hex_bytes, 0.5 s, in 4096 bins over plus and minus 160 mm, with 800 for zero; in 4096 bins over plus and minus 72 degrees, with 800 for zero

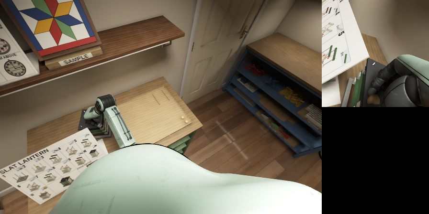R -385 750 374, 0 100 0, -98 0 19, 14, tips 20 40 148, 31 72 150, 8 74 149, -13 48 76. Base. Camera 936, 0 83 55, 100 0 0

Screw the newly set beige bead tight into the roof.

7F48018128007F8AAFFFE81483C7EE8007E77FE7FA7D27EF80080E7BA7FF800801
